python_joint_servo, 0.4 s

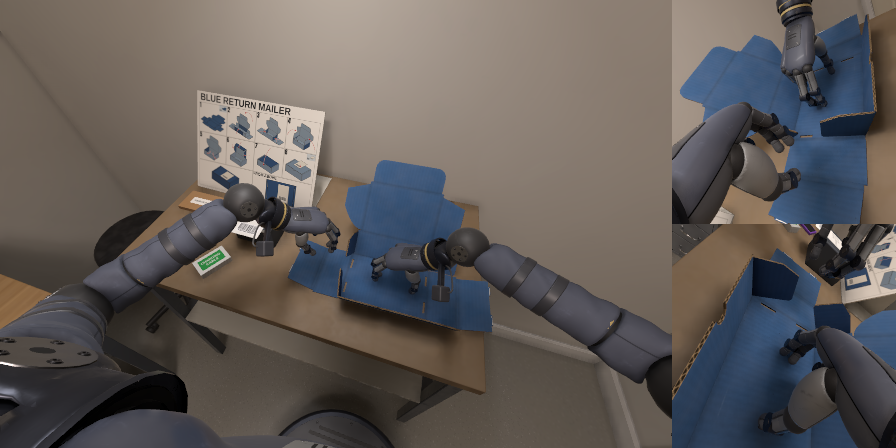R joints 55 31 -76 94 75 -52 -26, 483 -16 16, 1 0 -100, 17 99 0, 74, tips 16 1 124, 24 92 125, 7 87 124, -10 41 65, -21 40 58. L joints 21 49 -29 114 71 -59 -22, 477 171 89, 9 -15 -99, -54 83 -17, 27, tips 15 -25 124, 24 -68 126, 6 -68 126, -10 -40 66, -21 -39 60. Torso joints 725. Base. Head 17 49. Camera 121 23 614, 63 20 -75, 30 -96 0
right.servo_j([0.953, 0.546, -1.332, 1.636, 1.312, -0.903, -0.461])
right.gripper.move(0.074)
right.move_thumb(0.016, 0.001, 0.124)
right.move_index(0.024, 0.092, 0.125)
right.move_middle(0.007, 0.087, 0.124)
right.move_ring(-0.010, 0.041, 0.065)
right.move_little(-0.021, 0.040, 0.058)
left.servo_j([0.369, 0.847, -0.501, 1.983, 1.236, -1.037, -0.386])
left.gripper.move(0.027)
left.move_thumb(0.015, -0.025, 0.124)
left.move_index(0.024, -0.068, 0.126)
left.move_middle(0.006, -0.068, 0.126)
left.move_ring(-0.010, -0.040, 0.066)
left.move_little(-0.021, -0.039, 0.060)
torso.move(0.725)
base.move(0.000, 0.000, 0.000)
head.move(0.301, 0.852)

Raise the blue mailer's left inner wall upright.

right.servo_j([0.929, 0.545, -1.340, 1.603, 1.324, -0.883, -0.502])
right.gripper.move(0.071)
right.move_thumb(0.015, 0.004, 0.125)
right.move_index(0.024, 0.090, 0.125)
right.move_middle(0.006, 0.090, 0.126)
right.move_ring(-0.010, 0.041, 0.064)
right.move_little(-0.021, 0.040, 0.059)
left.servo_j([0.374, 0.871, -0.459, 1.752, 1.654, -1.125, -0.958])
left.move_thumb(0.015, -0.026, 0.125)
left.move_index(0.024, -0.067, 0.126)
left.move_ring(-0.010, -0.041, 0.066)
left.move_little(-0.021, -0.038, 0.059)
torso.move(0.724)
